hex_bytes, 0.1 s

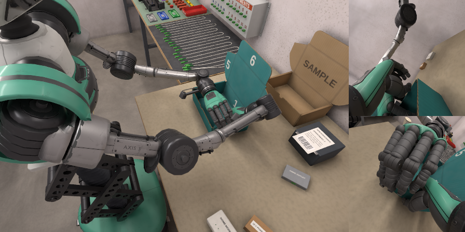R 207 668 483, -4 99 -14, -40 11 91, 7, tips 15 39 123, 21 61 125, 4 59 123, -13 57 121, -27 58 109. L 153 602 454, 43 64 -64, 12 66 74, 15, tips 13 -36 122, 21 -66 125, 4 -66 125, -13 -66 121, -27 -68 109. Base. Camera 693, -3 76 65, 100 4 0

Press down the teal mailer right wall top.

8038097F77E07D8850EA88008008008008107FC7FF8147FE7FF80E80280080E800800800800800800800747800800800800800800800800800800800800800800800800800800
